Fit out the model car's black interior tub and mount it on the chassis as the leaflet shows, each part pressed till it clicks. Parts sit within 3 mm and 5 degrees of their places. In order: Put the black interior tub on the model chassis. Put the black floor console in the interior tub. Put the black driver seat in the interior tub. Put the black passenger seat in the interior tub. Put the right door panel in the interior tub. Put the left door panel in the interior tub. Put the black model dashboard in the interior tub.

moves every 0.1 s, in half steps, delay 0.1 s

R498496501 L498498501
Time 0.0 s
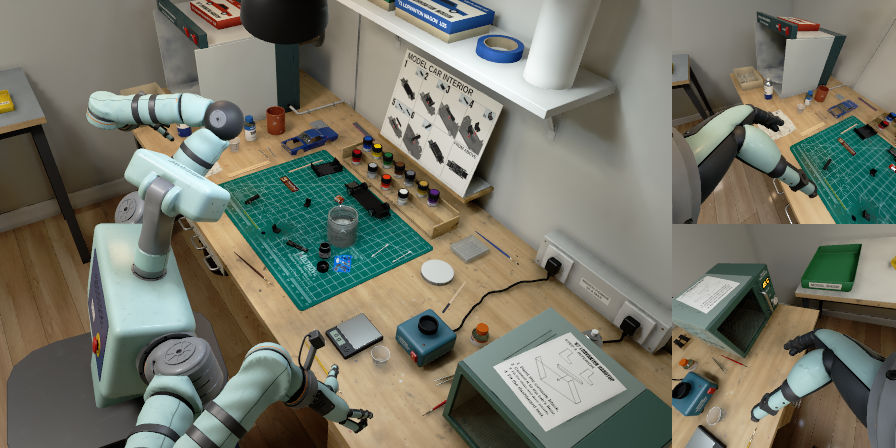C541 R515713382540561568559540430080t513490603i518589604m503590605e435701318 L395697564572568516539480410081t513510603i518411604m503411605e441662524

R494490508503500503500
R492480521509498508500
R486466539517496514500
R481456556523496521500
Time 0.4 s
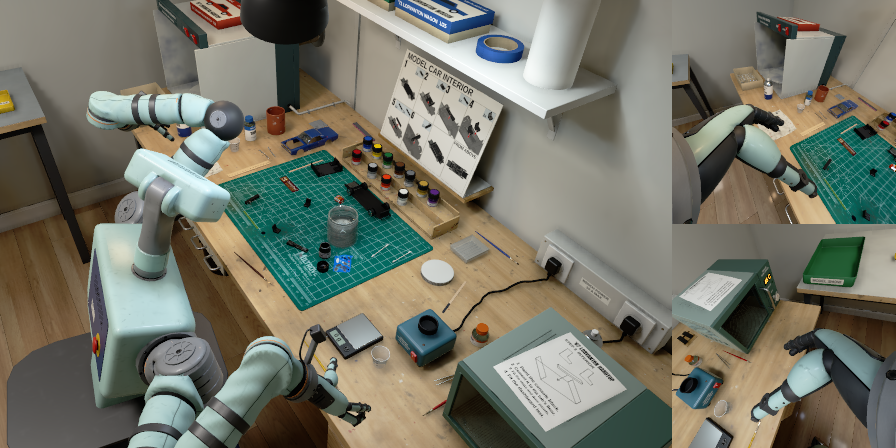C541 R514710385536560572558546432080t513490603i518589604m503590605e437700318 L395697564572568516539480410081t513510603i518411604m503411605e441662524

R479448564526496524500
R478446567526494524500
R478446567528494525500e582486516
R478448567528494525500
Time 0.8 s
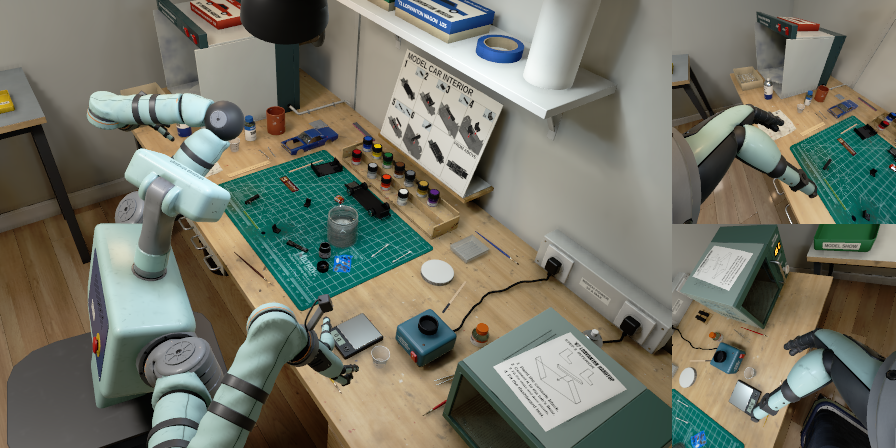C541 R509699399524551583549567445080t513490603i518589604m503590605e451695319 L395697564572568516539480410081t513510603i518411604m503411605e441662524

R475448565526494526500
R475450564527494528500
R474452562529496527500
R473456560528496525500
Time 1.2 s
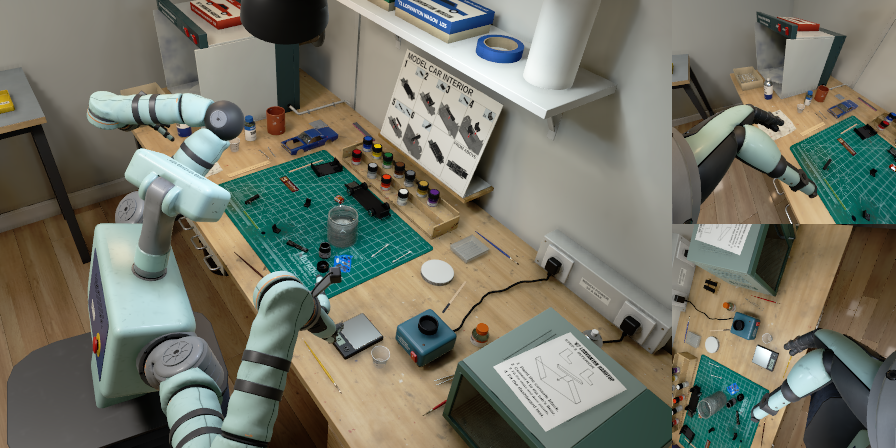C541 R504688414511537592535586462080t513490603i518589604m503590605e467692325 L395697564572568516539480410081t513510603i518411604m503411605e441662524

R473456558526496526500
R476456555527498528500
R478456552527498528500
R476456548526500526500
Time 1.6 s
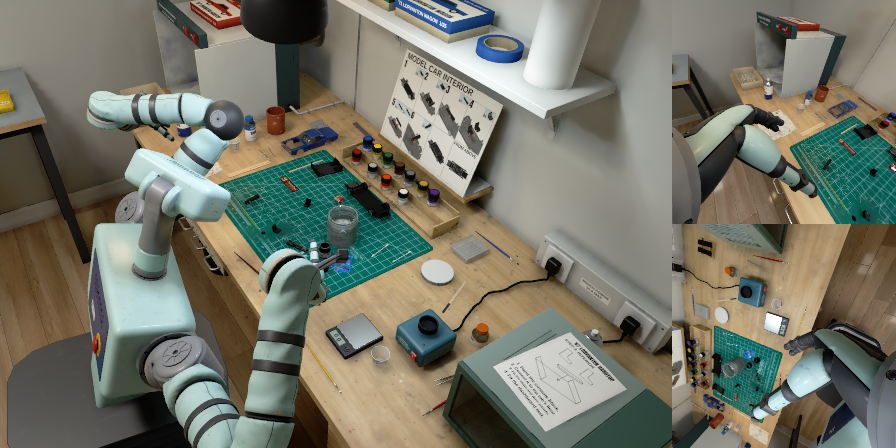C541 R499679427504519598516597481080t513490603i518589604m503590605e477689330 L395697564572568516539480410081t513510603i518411604m503411605e441662524

R477456544525500528500
R479456542525500528500 L496498499
R481458541525500528500
R482458539525500528500
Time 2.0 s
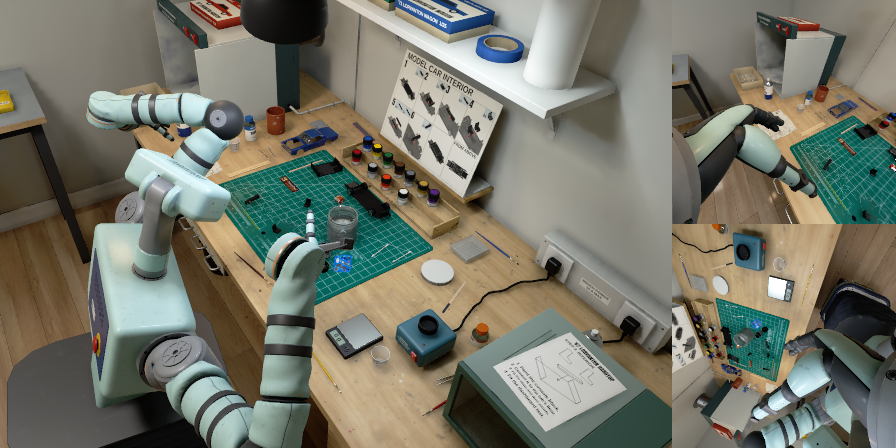C541 R494669437502501600495600499080t513490603i518589604m503590605e484687336 L395697564572568516539480410081t513510603i518411604m503411605e441662524

R485458534523502531500
R486456531522502531500e513490517
R490458530521502529500
R491460527521504529500
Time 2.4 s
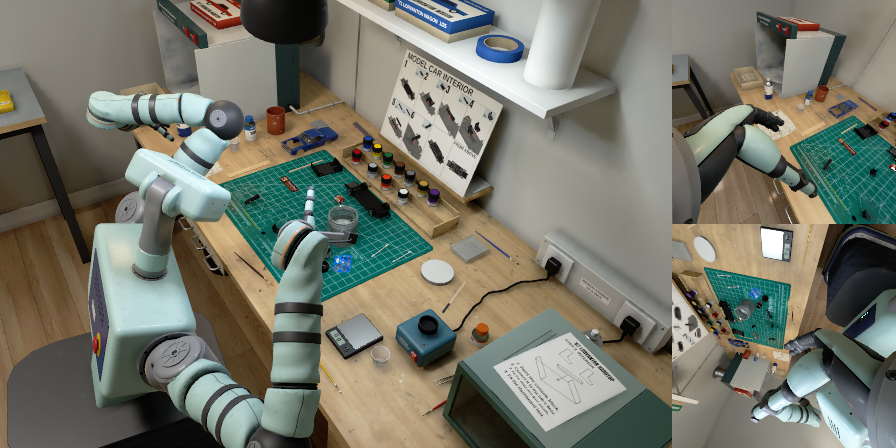C541 R491659445505485599472595515080t513490603i518589604m503590605e488685340 L395697564572568516539480410081t513510603i518411604m503411605e441662524

R495460524520506532500
R496460522520506532500
R497462520522504531500
R501464518520504532500
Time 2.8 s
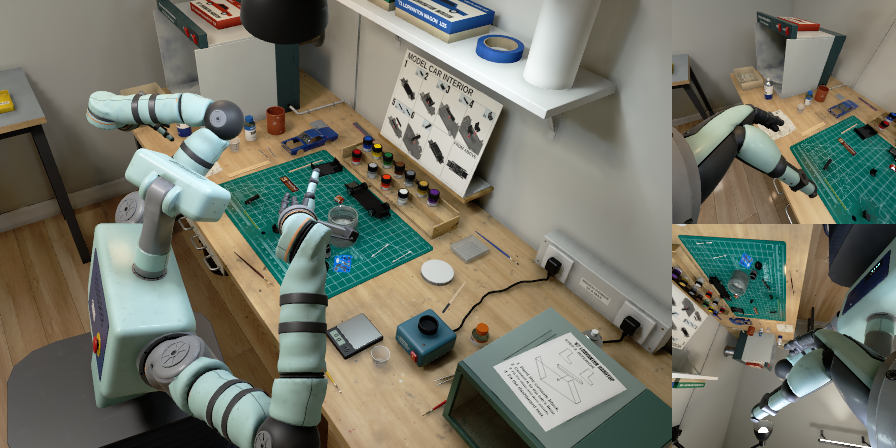C541 R491651450514473595451582530080t513490603i518589604m503590605e490684343 L395697564572568516539480410081t513510603i518411604m503411605e441662524

R504464515518504532500
R506466513518504532500
R508468512518504532500
R512472511516504533500
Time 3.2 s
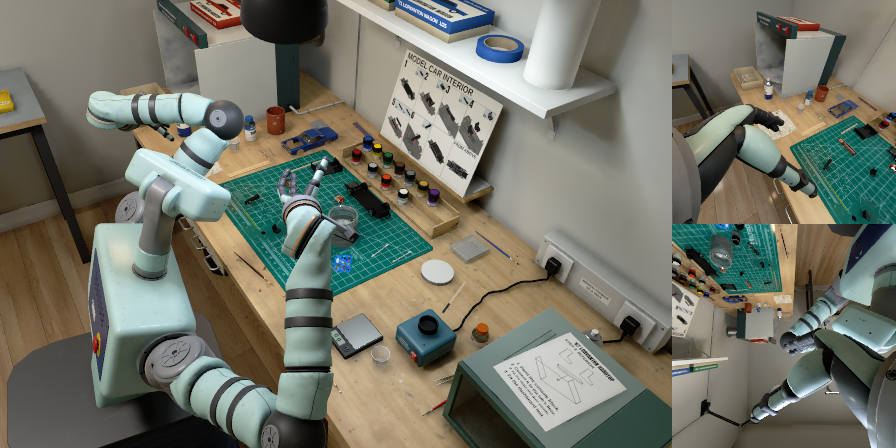C541 R493643453525465591434562542080t513490603i518589604m503590605e492684345 L395697564572568516539480410081t513510603i518411604m503411605e441662524

R515474508514506533500
R516476506514506533500
R516478504514506533500
R520480503514508533500
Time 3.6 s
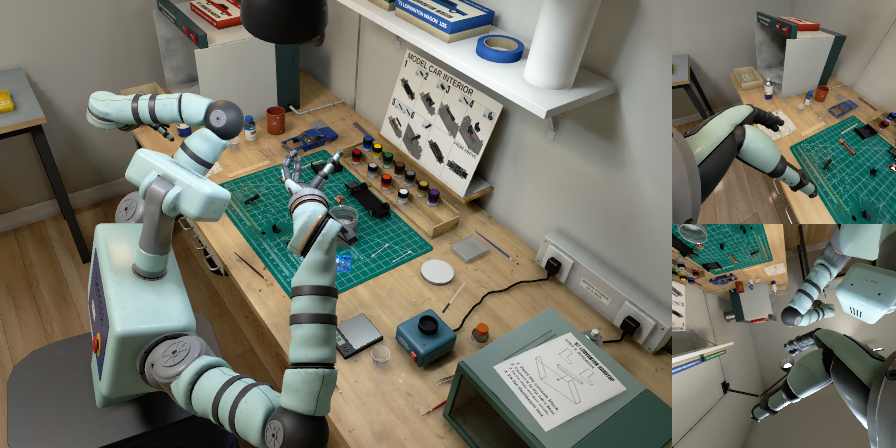C541 R497638455538464585422538550080t513490603i518589604m503590605e493684347 L395697564572568516539480410081t513510603i518411604m503411605e441662524

R521482502514508533500
R523484502516510533500
R525488499516510533500
R524492497515508531500
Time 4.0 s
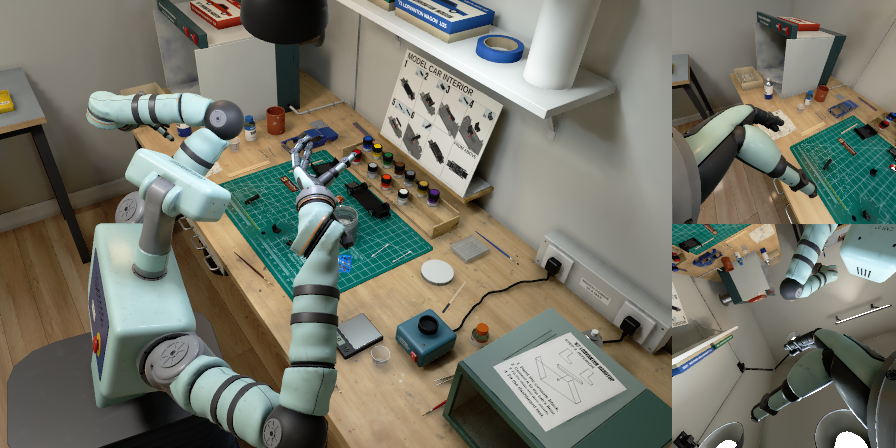C541 R504635455552467579419511558080t513490603i518589604m503590605e493683346 L395697564572568516539480410081t513510603i518411604m503411605e441662524

R526496497515508531500
R529498498516510533500
R530502496516510533500
R529506494514508533500
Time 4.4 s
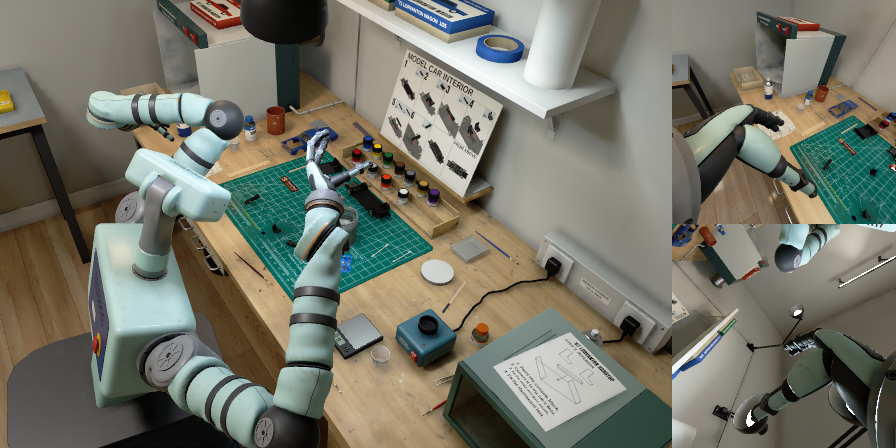C541 R511635455565472571424484563080t513490603i518589604m503590605e490681345 L395697564572568516539480410081t513510603i518411604m503411605e441662524

R531508493512508534500
R531512493512510534500
R533518491512512534500e482484495
R536520488510512535500e491492498
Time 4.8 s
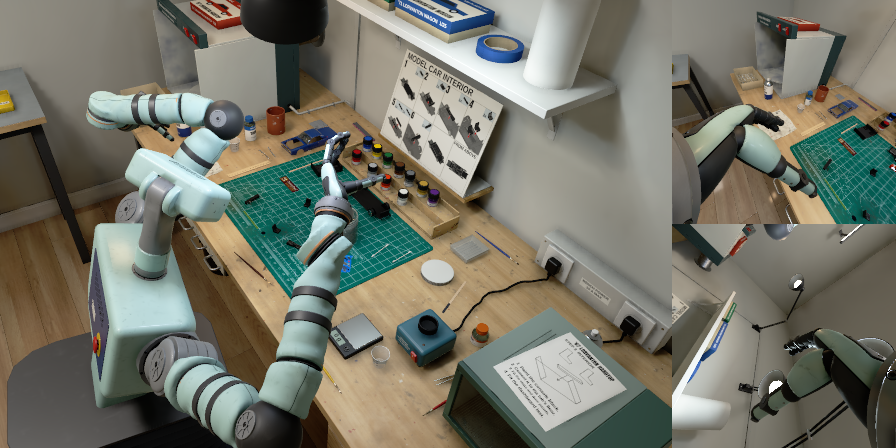C541 R518638453574484565435459564080t513490603i518589604m503590605e484676342 L395697564572568516539480410081t513510603i518411604m503411605e441662524

R538524487508512535500e496496499
R534526488508512535500
R532530489508512535500
R530532487507514533500e508510500
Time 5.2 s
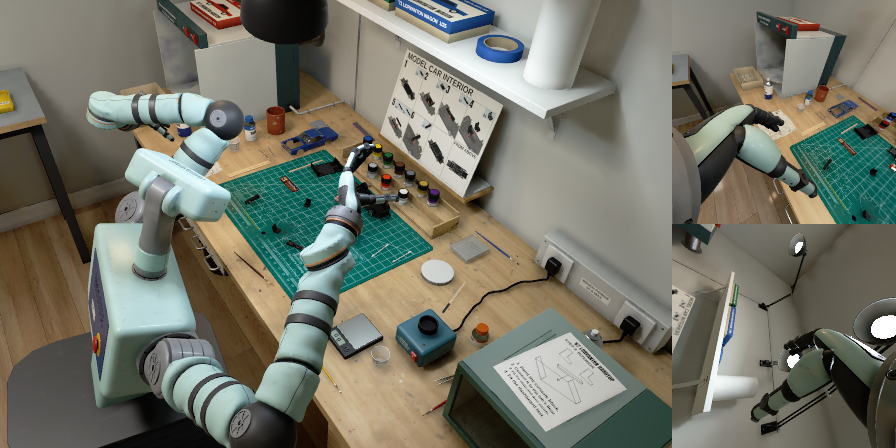C541 R527645450582501557455440566080t513490603i518589604m503590605e482675341 L395697564572568516539480410081t513510603i518411604m503411605e441662524

R529538485507514533500e510516499
R529542483508514535500e510516497
R529546483508514535500e510514497
R526548482506514534500e508514498
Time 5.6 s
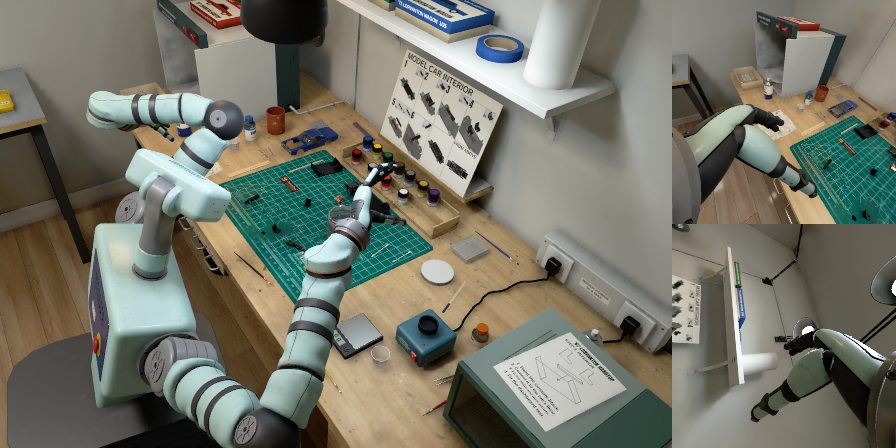C541 R535655447585519549479427565080t513490603i518589604m503590605e484678341 L395697564572568516539480410081t513510603i518411604m503411605e441662524

R524552481504514534500e508516498
R524556481504514534500e510518497
R523560479502514535500
R521566477502514535500
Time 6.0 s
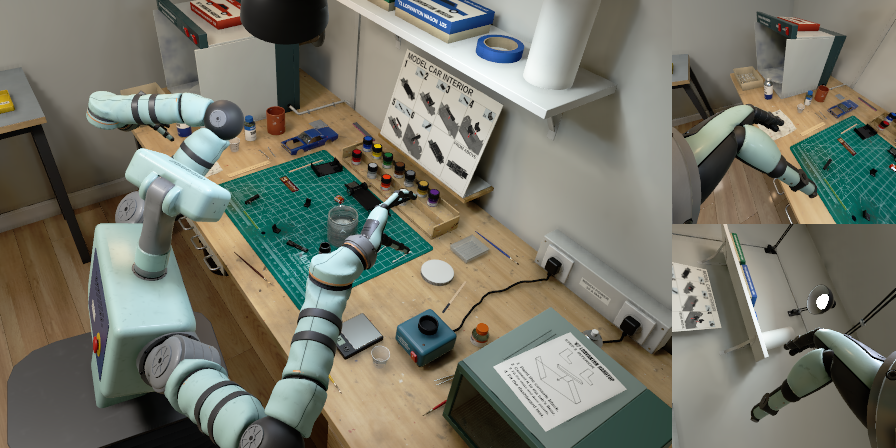C541 R541668442582540541506423563080t513490603i518589604m503590605e485682339 L395697564572568516539480410081t513510603i518411604m503411605e441662524

R516570477502514535500
R512574476500514535500
R511578472497514534500
R508580471497514534500
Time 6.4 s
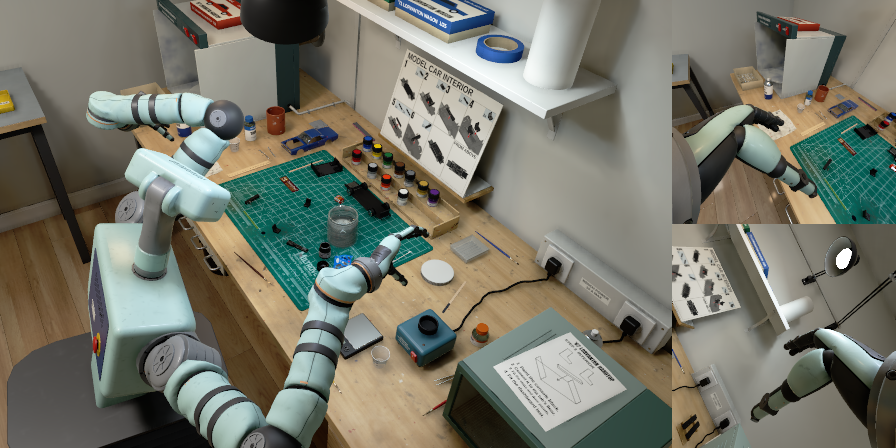C541 R544685437572561533533428561080t513490603i518589604m503590605e485685337 L395697564572568516539480410081t513510603i518411604m503411605e441662524

R508584471495516535500
R506586469495516535500
R504588470495516533500
R504590470493516533500
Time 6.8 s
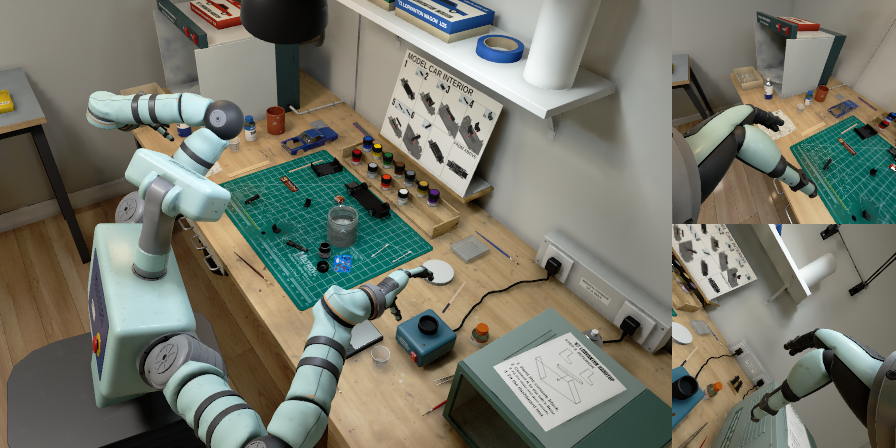C541 R546706430557578524557441557080t513490603i518589604m503590605e484688335 L395697564572568516539480410081t513510603i518411604m503411605e441662524

R503592468491516534500
R501592468490516532500
R500576473493514527500
R500554479495510518500
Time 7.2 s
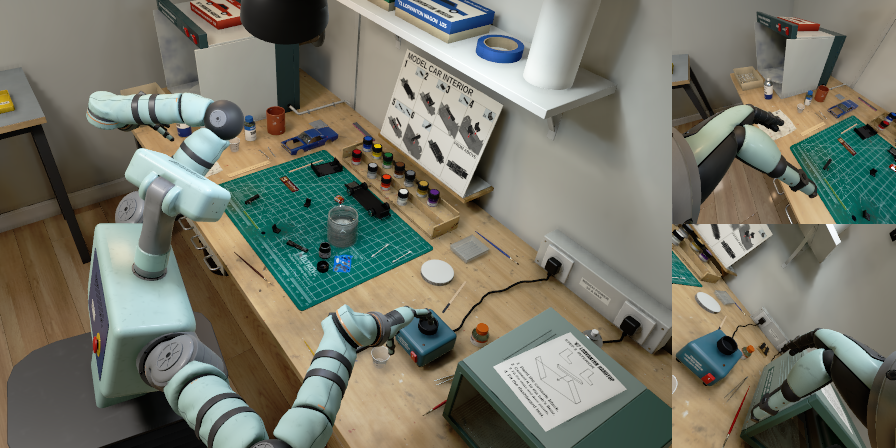C541 R547727423539591513576460552080t513490603i518589604m503590605e485690335 L395697564572568516539480410081t513510603i518411604m503411605e441662524

R499530488497506511500
R497510497
hold
hold
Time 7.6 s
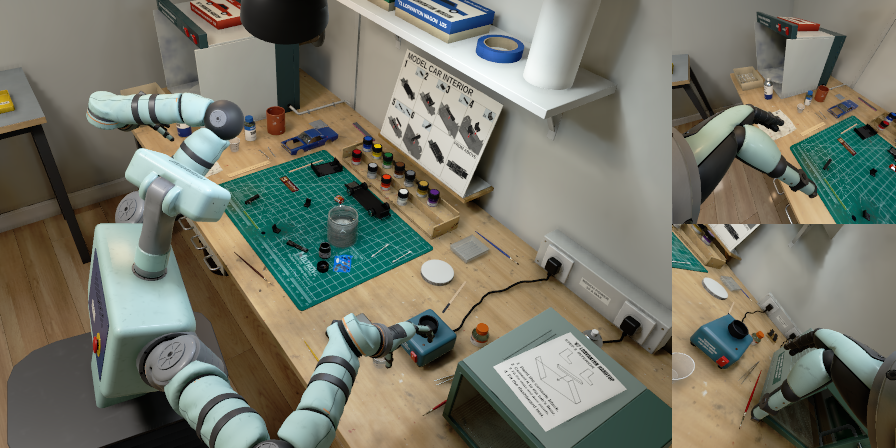C541 R547733420532594510580467550080t513490603i518589604m503590605e486691335 L395697564572568516539480410081t513510603i518411604m503411605e441662524

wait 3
R496492499
hold
hold
R498496501
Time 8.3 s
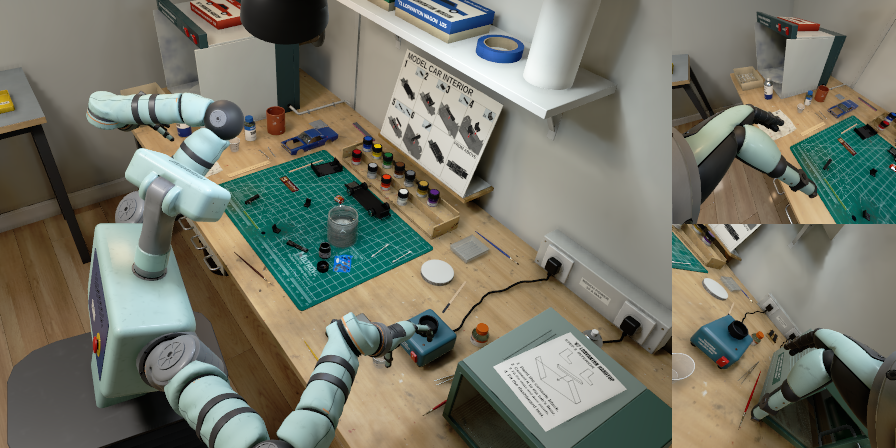C541 R546733420533594510580467550080t513490603i518589604m503590605e485691335 L395697564572568516539480410081t513510603i518411604m503411605e441662524

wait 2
B505505502
B512511505
B513513505
B508509504
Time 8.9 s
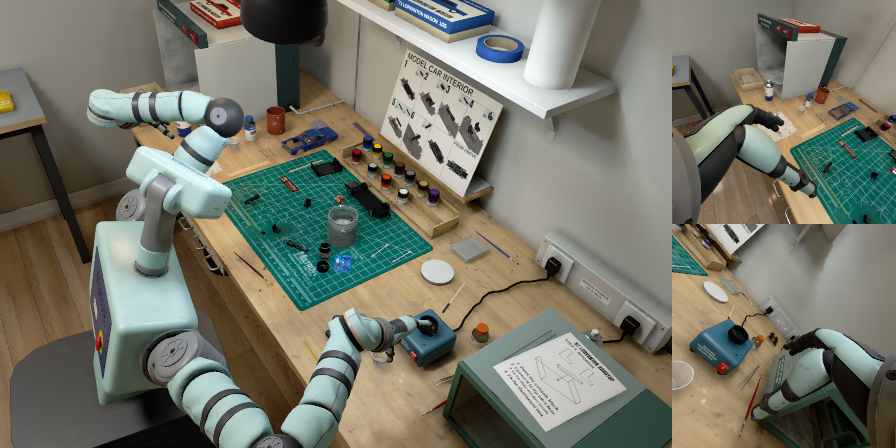C541 R548732425533594511580467551080t513490603i518589604m503590605e488691339 L395696567572568517539480410081t513510603i518411604m503411605e442662528

B507507507
B511510514
B513512517
B509508512
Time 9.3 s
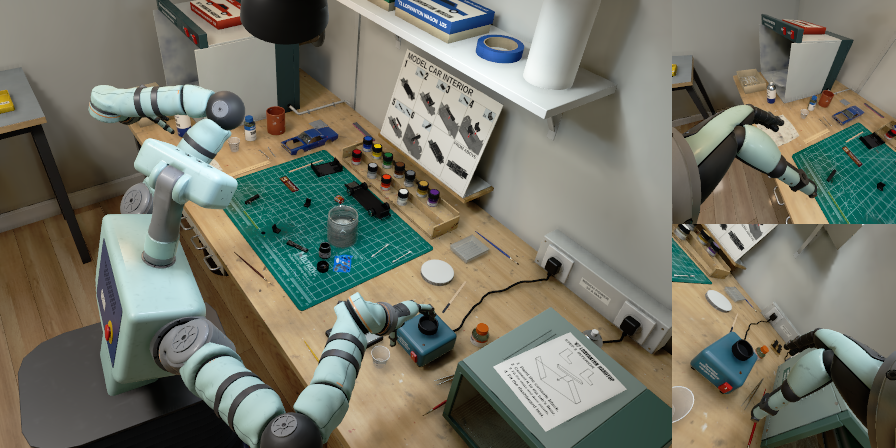C541 R550732435532594512578466553080t513490603i518589604m503590605e492691347 L392696572571568519542481411081t513510603i518411604m503411605e441662535

B506506510
B507509516
B508511520
B506508514
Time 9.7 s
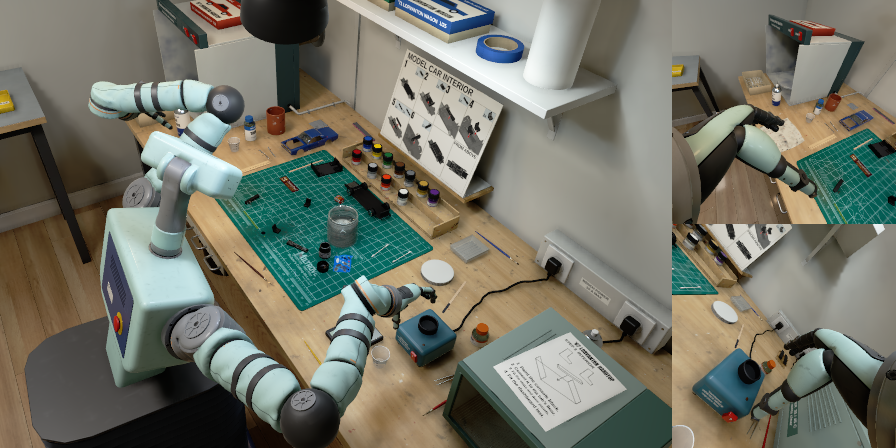C541 R552732448532594513575467556080t513490603i518589604m503590605e497691357 L389696578570568522546480413081t513510603i518411604m503411605e439662542

B504506510
B504509515
B505511518
B504507511
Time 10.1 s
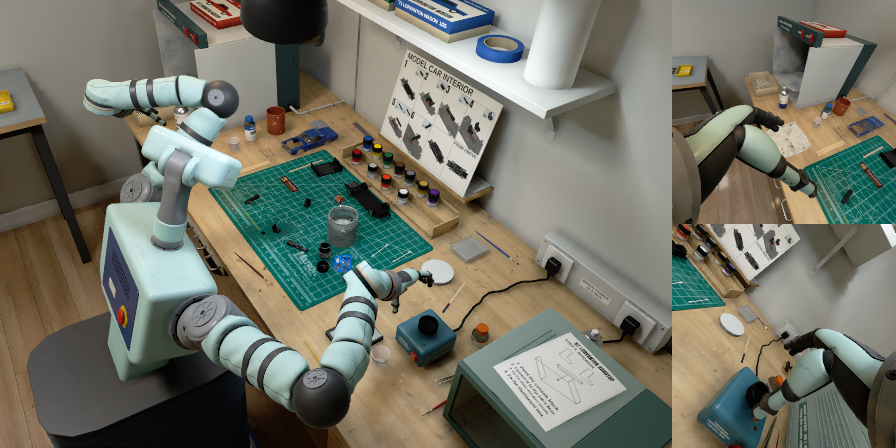C541 R552733459531594515573467560080t513490603i518589604m503590605e501691366 L383696582569568525550480416081t513510603i518411604m503411605e434662548

B509505504
B519507503
B525509504
B522508504
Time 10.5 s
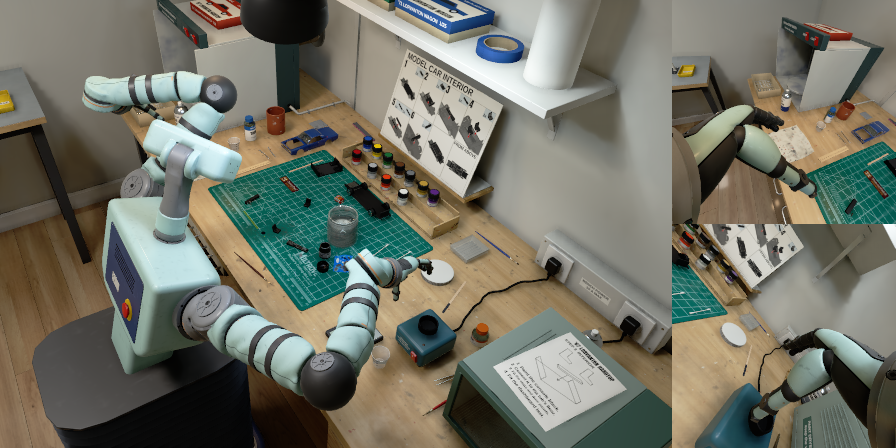C541 R554732467531594515572466561080t513490603i518589604m503590605e506691374 L383696587569568526551480416081t513510603i518411604m503411605e435662554

hold
hold
hold
hold
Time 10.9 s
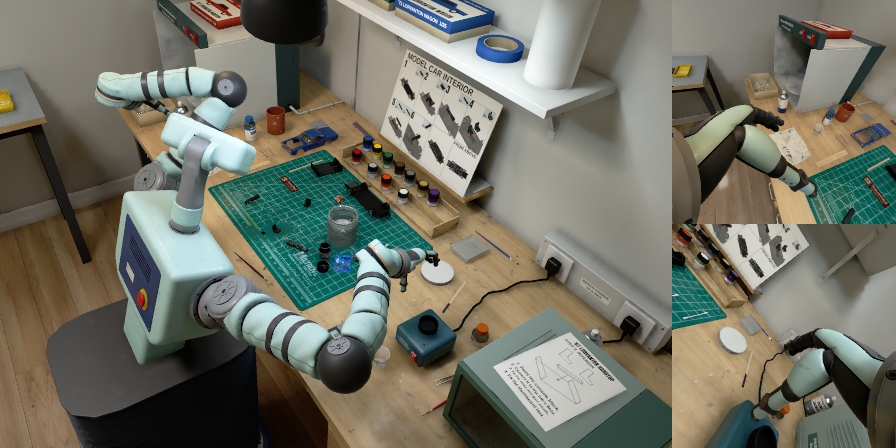C541 R557732473531594515571467562080t513490603i518589604m503590605e510691379 L385697592568568526552480417081t513510603i518411604m503411605e437662560

hold
hold
hold
hold
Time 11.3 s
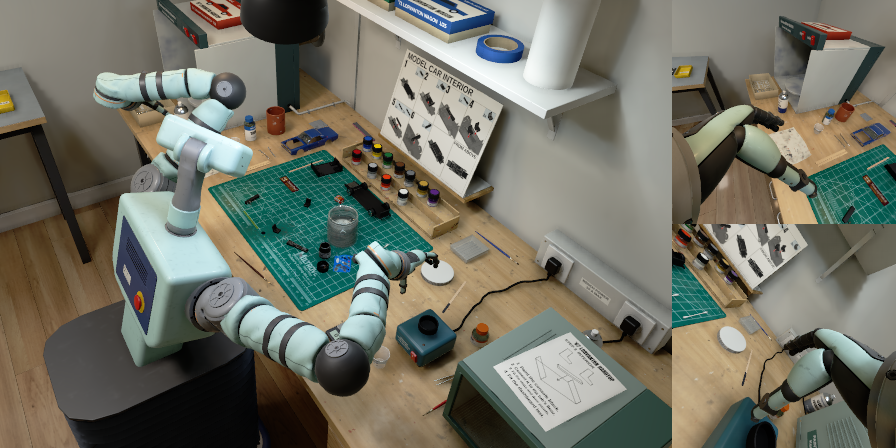C541 R557733473530594515572467562080t513490603i518589604m503590605e510691379 L386697592568568526552480417081t513510603i518411604m503411605e437662559

hold
hold
hold
Lt500503499i500496498m500498499
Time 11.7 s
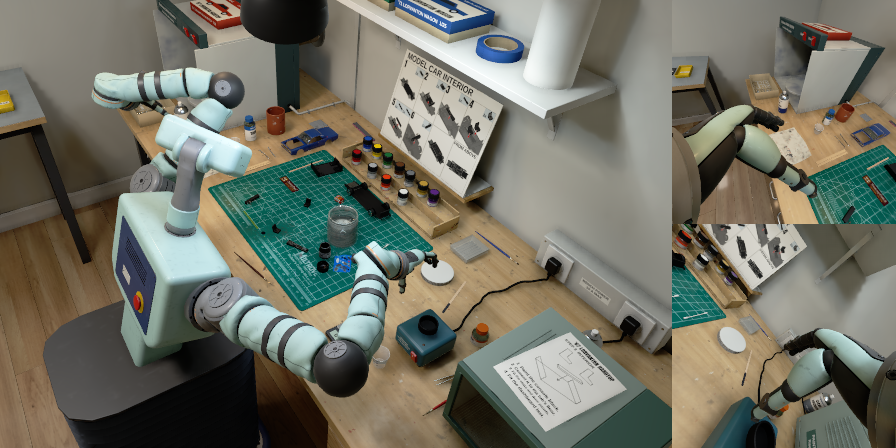C541 R557732473531594515571467562080t513490603i518589604m503590605e510691379 L385697592568568526552480417081t513510603i518411604m503411605e437662560

Lt500510495i500488494m500492496
Lt499516491i500482489m500488493
Lt499517488i500481487m500482488
Li500487489
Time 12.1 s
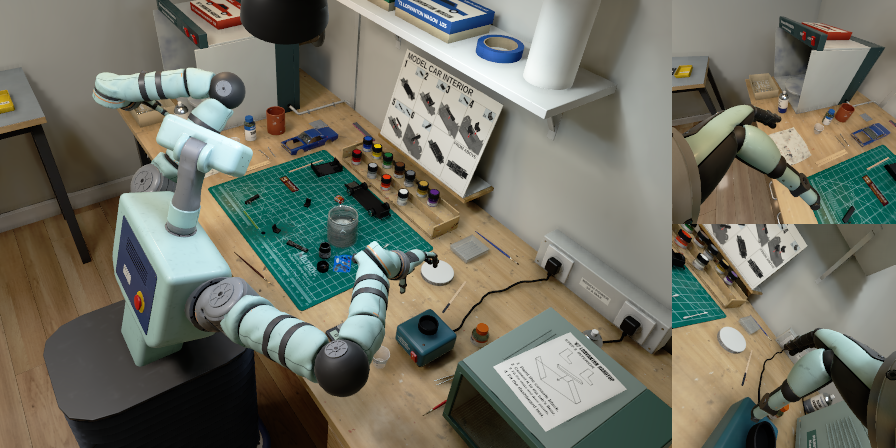C541 R557733473531594515571467562080t513490603i518589604m503590605e510691379 L385697592568568526552480417081t512522598i518400599m503402600e437662559

Lt499507493i500492492m500491492
Lm500496496
hold
R497496497 L501498502t501498502i500506505m500504503
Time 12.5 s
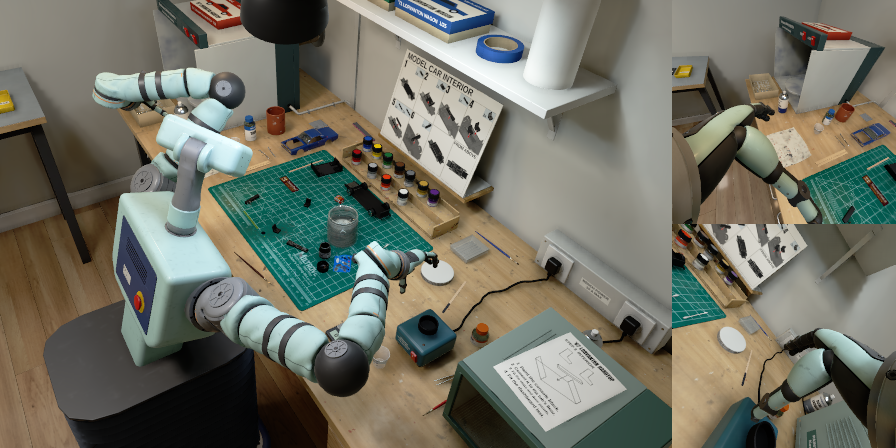C541 R557733473531594515571467562080t513490603i518589604m503590605e510691379 L385697592568568526552480417081t511531589i518390590m503390591e437662559

R497490488500506500500 L515502515504502505500t502492507i500506505m500505504
R497484476502514501500 L532506532506506513500t501491508i500506505
R497478461503520503500 L554510551508510521500t501497503i500506504m500504504
R496472451503526503500 L571512565511514524500m500504504
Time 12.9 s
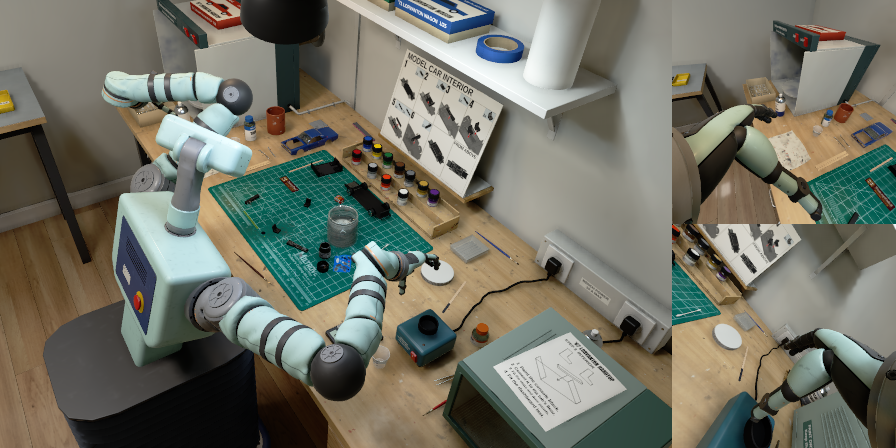C541 R557731469531594514576467556080t513490603i518589604m503590605e508691378 L391698597564572526550486415081t513524596i518396595m503394595e442666559

R496468443505530503500 L578514569512516526500t500501499m500505504
R495466441505532503500 L581516570512516528500t500498501
R494466443503530503500 L581518570514516527500m500501500e556600484
R494470450502528501500 L581518570514518525500t500494503i500505502m500503501
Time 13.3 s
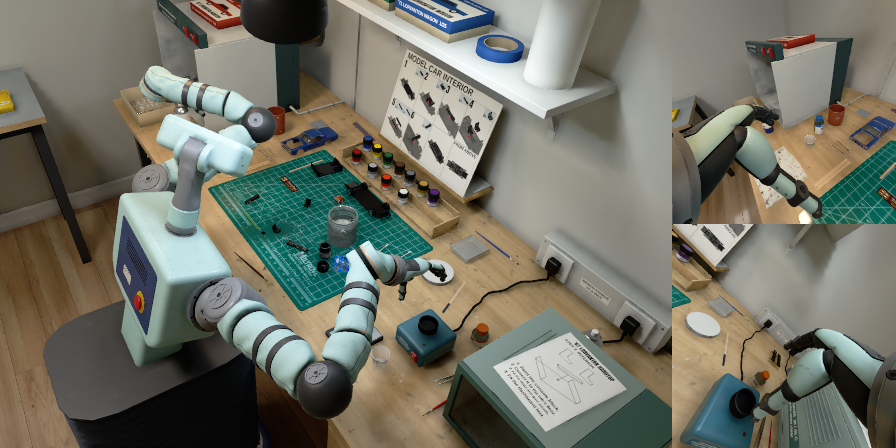C541 R556724456531594511587467536080t513490603i518589604m503590605e503694371 L408702612551582526541503409081t513524596i518400597m503399599e456683555

R496478464502520501500 L581520570512520526500t500499501i501500500m501500500
R495484476502512499500 L583522570511520524500t500496502i500503502m500502501
R496490487500508500500 L584524567513522523500t500501500i500498499m500499500
L585526565513524523500t500501499
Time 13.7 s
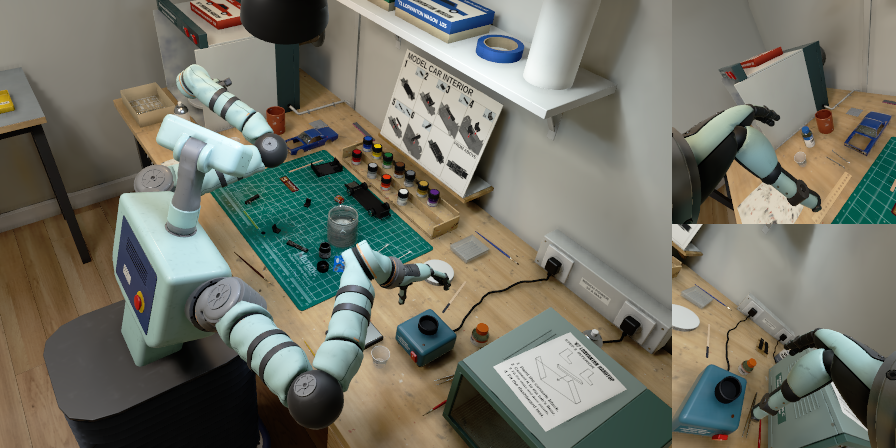C541 R556721449532594509591467524080t513490603i518589604m503590605e499696368 L426707628538589526525517405081t513520598i518402599m504400599e463701553

L584530561512526521500t500502499
R498496501 L584534555513530517500
L582536547515532515500i500499500
L581540541516532512500
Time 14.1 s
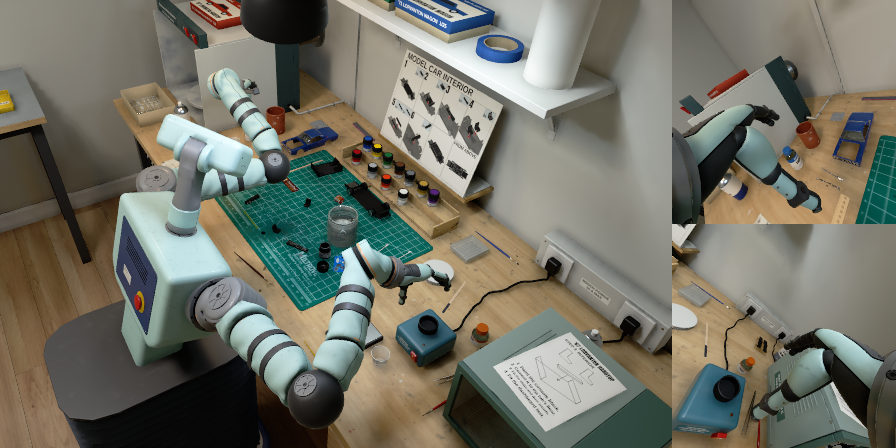C541 R556721449532595508592467523080t513490603i518589604m503590605e499696368 L445715640529592527501528404081t513521597i518400598m504400599e465714553

L579542537516534512500
L581542537516534512500
L580540539516534512500
L579540537513534511500
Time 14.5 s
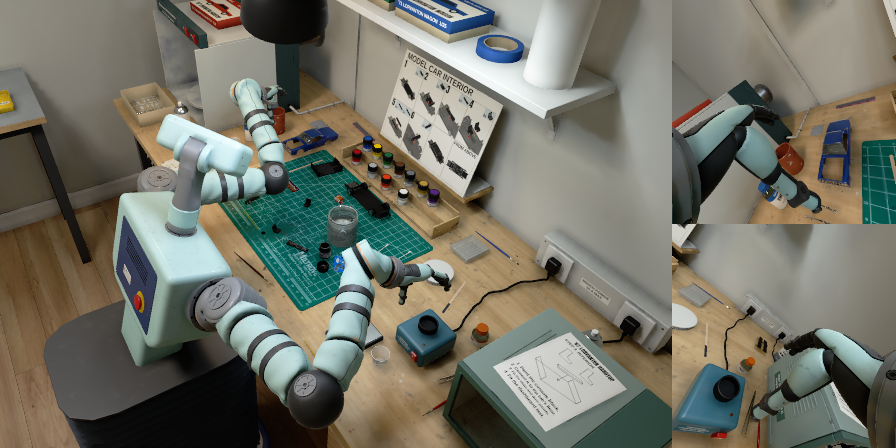C541 R556721449532595508592467523080t513490603i518589604m503590605e499696368 L463725649527592530475537410081t513521597i518400598m504400599e463725554

L576542532510534512500
L570542526506534513500
L562540513499534513500
L553540503491534513500
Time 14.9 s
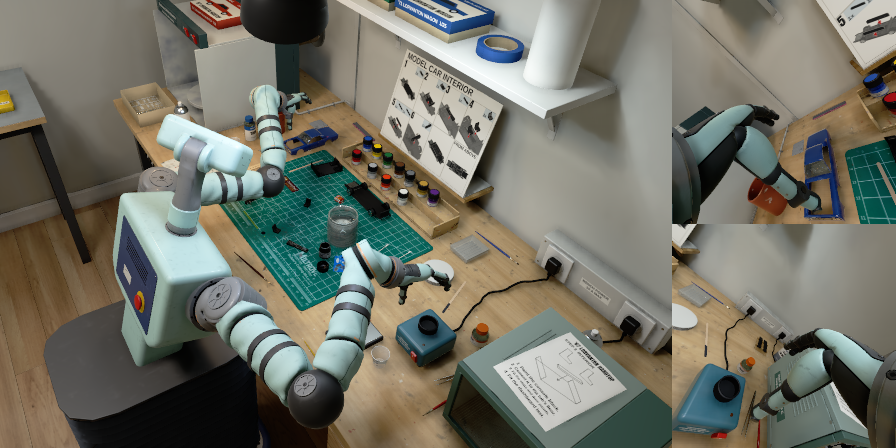C541 R556721449532595508592467523080t513490603i518589604m503590605e499696368 L479735655525593528449537422081t513521597i518400598m504400599e460731560

L544538496484532511500
L537536491480530510500
L532534487477530509500
L529534485477530507500
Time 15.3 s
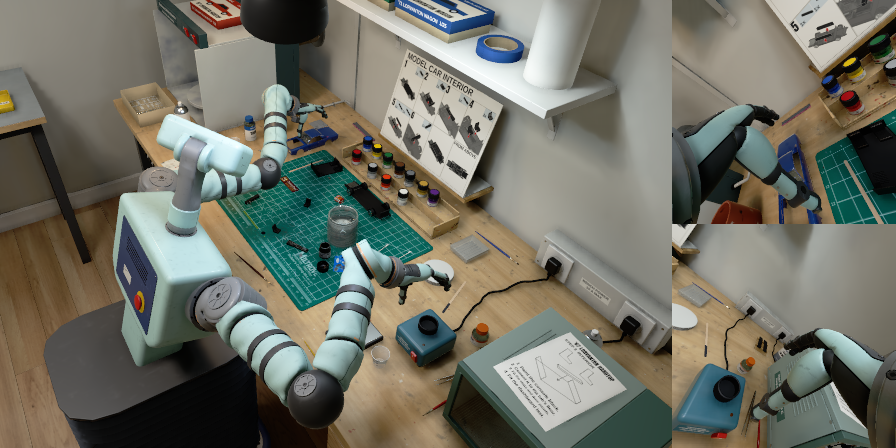C541 R556721449532595508592467523080t513490603i518589604m503590605e499696368 L489744654521597510429522433081t513521597i518400598m504400599e457729566

L529534483476528505500
L526534482474526503500
L524532481473526501500
L519530480475524501500
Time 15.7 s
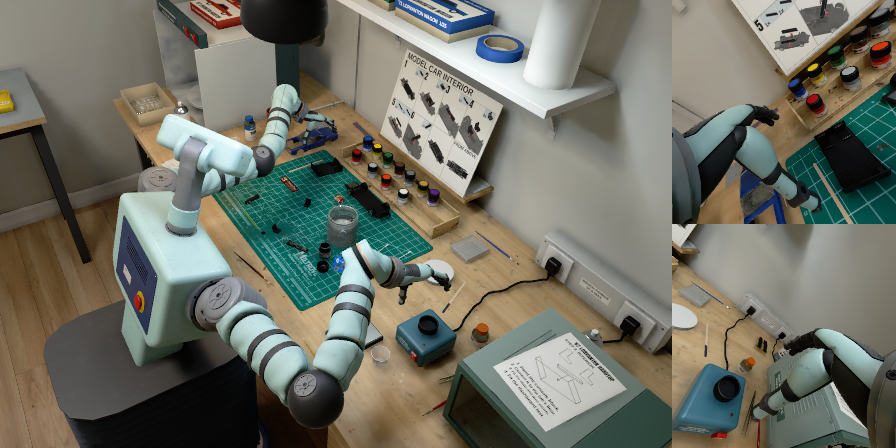C541 R556721449532595508592467523080t513490603i518589604m503590605e499696368 L496753649516598487416507447081t513521597i518400598m504400599e452724574

L512520484482518501500
L505512488487510499500
L500504492493504498500
L499500496498502499500
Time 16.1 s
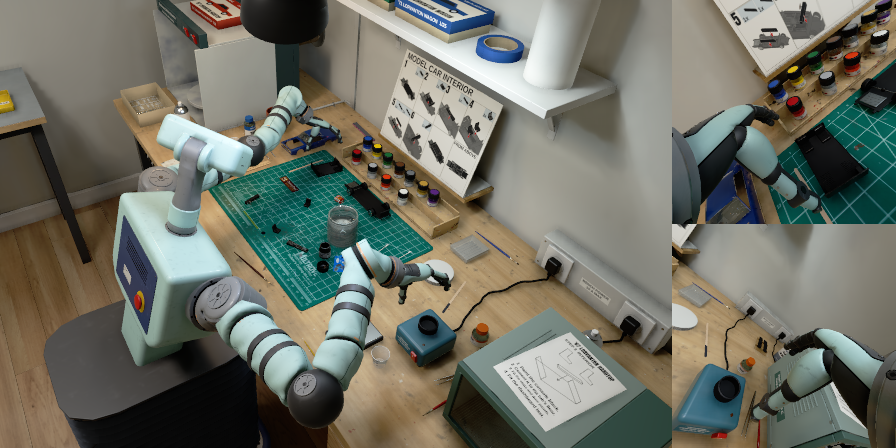C541 R556720449532595508592467523080t513490603i518589604m503590605e499696368 L499757646513595473410500456081t513521597i518400598m504400599e444721582

hold
hold
L495496497
hold
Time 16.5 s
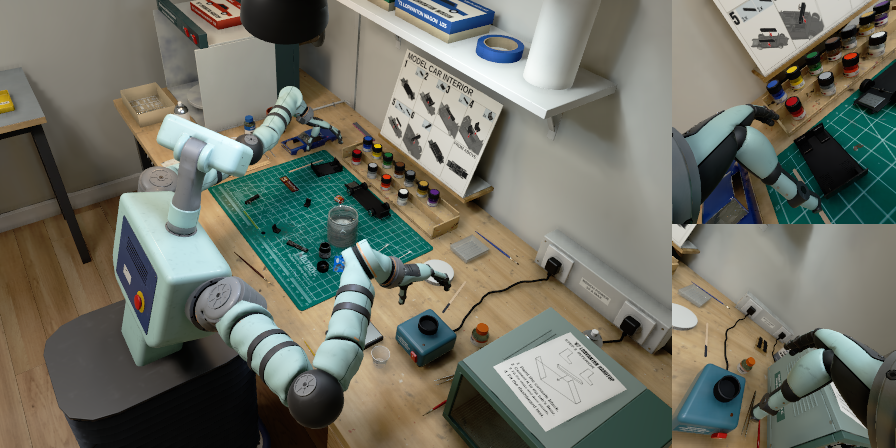C541 R556721449532595508592467523080t513490603i518589604m503590605e499696368 L499758646513595472410500457081t513521597i518400598m504400599e443721583

hold
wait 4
L494494495
L494494493
L494494493
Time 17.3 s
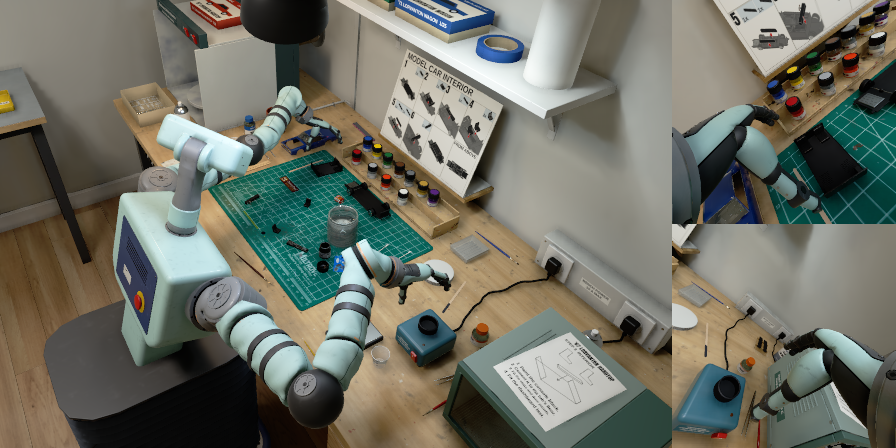C541 R556721449532595508592467523080t513490603i518589604m503590605e499696368 L499757646514595472410500457081t513521597i518400598m504400599e443721583

hold
hold
L502506485
L506516469
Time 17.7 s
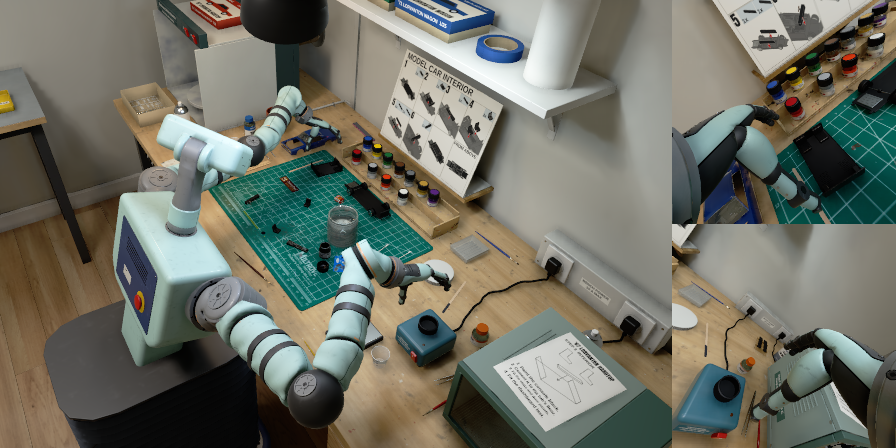C541 R556720449532595508592467523080t513490603i518589604m503590605e499696368 L498757645514595472410500457081t513521597i518400598m504400599e444721582

L509528458
L510536454500502500500
L505536467
L501532487
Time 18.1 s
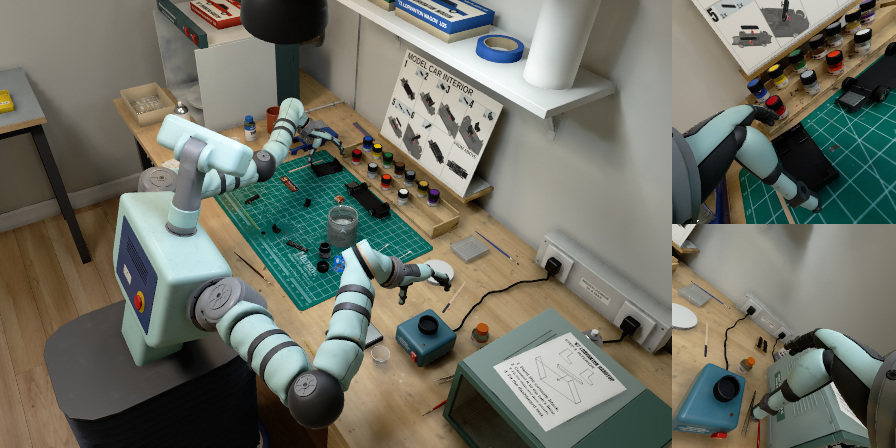C541 R556721449532595508592468523080t513490603i518589604m503590605e499696368 L501764637514595472409501457081t513521597i518400598m504400599e452728572

L497524497
L498516499
L498508499
hold
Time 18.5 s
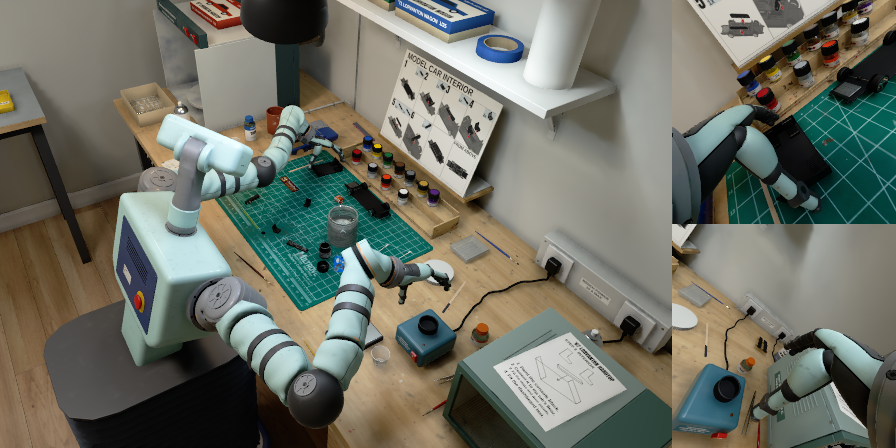C541 R556721449532595508592467523080t513490603i518589604m503590605e499696368 L501770636513595472409500458081t513521597i518400598m504400599e453732571

hold
Lt500498501i500505503m500503502
Lt500495503i500507504m500505503
Li500507504m500506503
Li500506504m500505503
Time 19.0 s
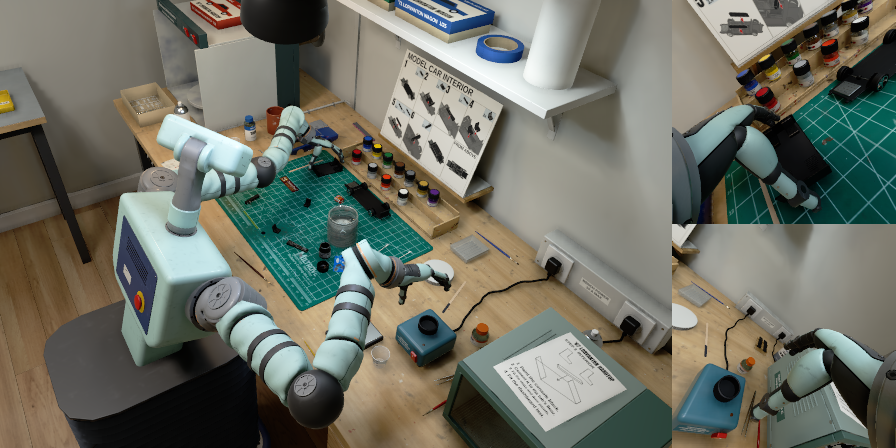C541 R556721449532595508592467523080t513490603i518589604m503590605e499696368 L501770636513595472409500458081t513520598i518403600m504402601e452732571

Lt500498501i500505503m500505503
Li500506503m500505503
Lt500498501i500501500m500505502
Lt500496502m500505501
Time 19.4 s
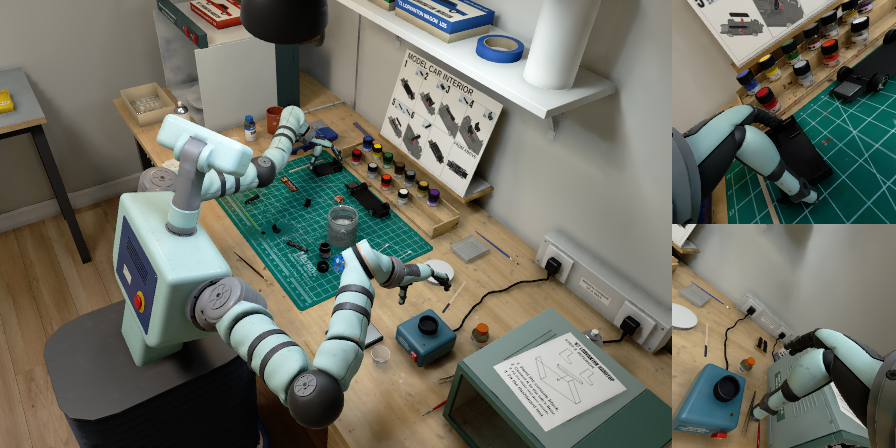C541 R556721449532595508592467523080t513490603i518589604m503590605e499696368 L501770636514595472409501458081t513516600i518409603m504408604e452732571

Lt500495503m500505500
Lt500499500m500505500
Lt500496501i500503501m500501500
Lt500489503i500506502m500502501
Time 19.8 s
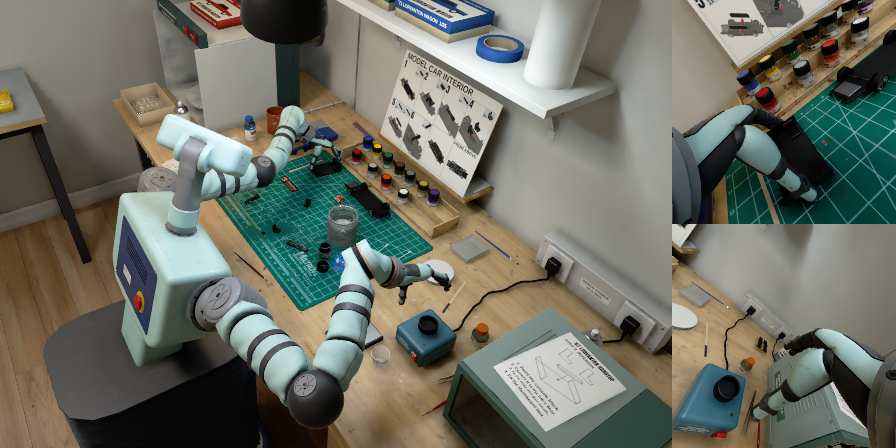C541 R556721449532595508592467523080t513490603i518589604m503590605e499696368 L501770636514595472409501458081t513516601i518410604m504413605e452732571

Lt500483505i500508503m500503501
Lt500484505
L498498499t500490504i500503501m500502500
L498492499t500492503i499504501
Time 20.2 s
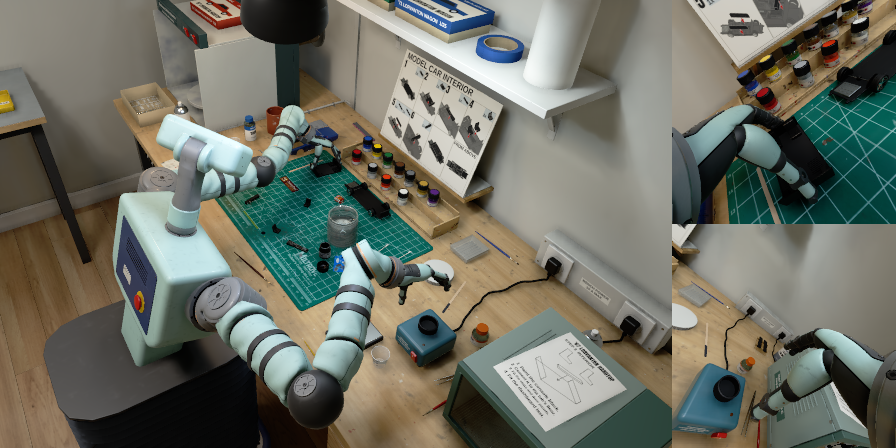C541 R556721449532595508592467523080t513490603i518589604m503590605e499696368 L501769636513595472409500458081t513514601i518411604m504413606e452732571

L498482499
L499466498
L498456499t500490504i500506502m500506500
L498460499t500492503i500506501
